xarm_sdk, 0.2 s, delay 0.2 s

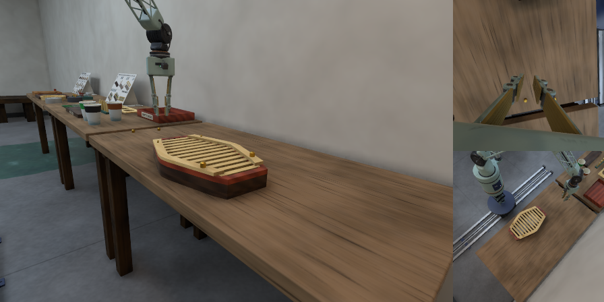R 868 393 122, -1 -2 -100, -93 36 0, 29. Camera 273 -741 307, 64 71 -29, 75 -66 4
arm.set_servo_cartesian([868.4, 393.4, 122.4, 179.8, -1.1, -111.2])
arm.set_gripper_position(140)

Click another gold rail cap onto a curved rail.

arm.set_servo_cartesian([900.4, 485.3, 95.5, 180.2, 0.0, -111.1])
